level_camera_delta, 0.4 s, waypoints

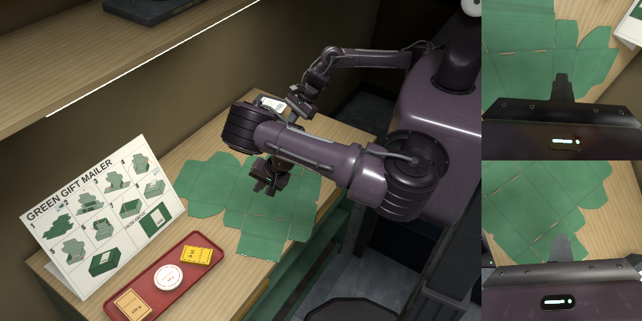R 152 900 1146, -48 85 -21, -61 -16 78, 0. L 44 945 899, -36 89 27, -88 -42 23, 0. Base. Camera 1076, -1 68 74, 100 1 0

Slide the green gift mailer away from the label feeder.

R451540454544448505500 L500499499 B500500500
